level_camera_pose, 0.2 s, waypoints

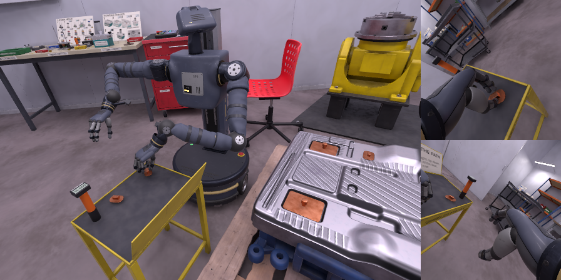R -557 519 891, -8 91 -40, -24 -41 -88, 78, tips 15 0 124, 23 93 126, 6 93 125, -10 40 66, -22 39 60. L -339 624 764, -11 99 -5, 91 12 40, 18, tips 15 -29 124, 24 -61 126, 6 -64 125, -10 -41 66, -22 -39 59. Base. Camera 1174, -4 54 84, 100 8 0
R361630473492591460476459412078t500500500i500500500m500500500r500500500l500500500 L415656441489599495591512540018t500500500i500500500m500500500r500500500l500500500 B500500500

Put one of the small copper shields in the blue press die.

L415657441489599495591512540010t500496500i500506500m500505500
